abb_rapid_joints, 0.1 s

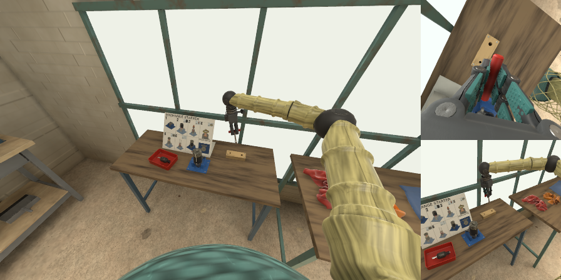R joints 94 36 80 79 -92 -94 -41, 872 -247 264, -6 -21 -98, -99 10 4, 14. Torso joints 787. Camera 135 -10 826, 76 -8 -64, -10 -99 0
MoveAbsJ [94.1,35.8,80.4,79.3,-91.9,-94.4,-41.1], vmax, fine, tool0;
g_MoveTo 13.9;
Set_torso [787.5];

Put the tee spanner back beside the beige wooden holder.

MoveAbsJ [92.4,36.1,78.5,77.1,-93.5,-93.4,-36.7], vmax, fine, tool0;
g_MoveTo 0.0;
Set_torso [785.7];
